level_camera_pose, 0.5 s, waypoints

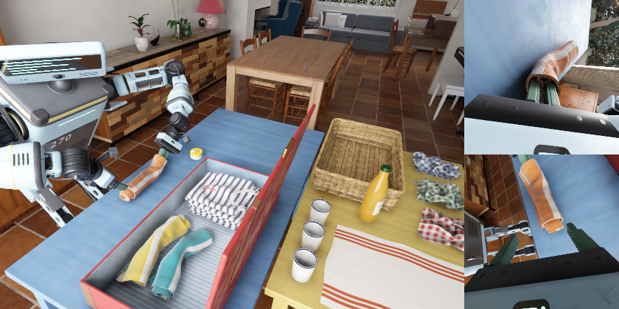R -384 623 792, 14 74 65, 81 30 -50, 97. L -281 705 1010, -35 61 -71, -61 -72 -32, 9. Base. Camera 740, 2 54 84, 100 -4 0
R404656448514574565581530450097 L430676502465561429439428468009 B500500500

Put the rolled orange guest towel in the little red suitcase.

R409654457501583555600496504097 L430676502465562429439428467005
